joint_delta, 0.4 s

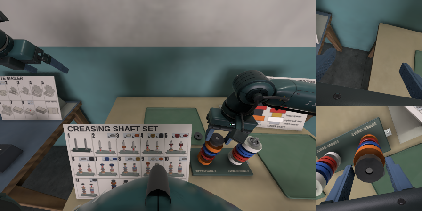R joints 95 61 -88 134 -84 93 -95, 319 -208 1025, -1 0 -100, 20 98 0, 54. L joints 128 77 -103 105 -93 77 27, 502 409 1198, 62 0 -79, 0 -100 0, 110. Torso joints 425. Base. Head 0 41. Camera 113 0 1361, 75 0 -66, 0 -100 0

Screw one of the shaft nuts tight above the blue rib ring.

R494501508500499503394500
